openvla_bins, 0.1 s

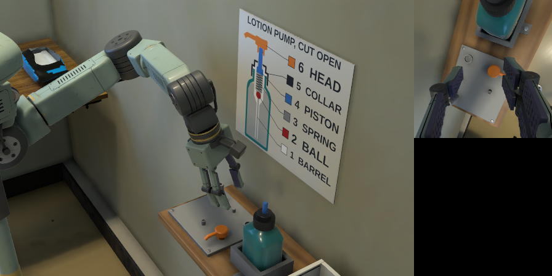R 45 109 1185, 31 79 54, -60 60 -53, 54. Camera 871, 0 -85 -53

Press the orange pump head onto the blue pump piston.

126 133 133 120 109 111 115
